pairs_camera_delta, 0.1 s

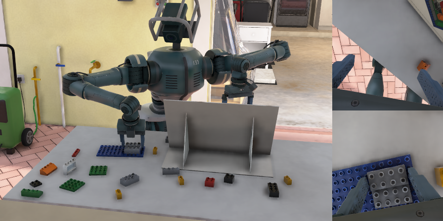R -139 138 1736, 1 76 65, 100 2 -3, 70. L 306 6 1802, -1 94 33, -93 11 -34, 110. Base. Camera 737, 1 -94 -33

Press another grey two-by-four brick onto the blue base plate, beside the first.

R: position x=+0 y=-12 z=-4 rotation rx=-0.2 ry=+0.0 rz=+0.1 | L: position x=+0 y=+0 z=+0 | base forward=+0 left=+0 turn_left=+0.0
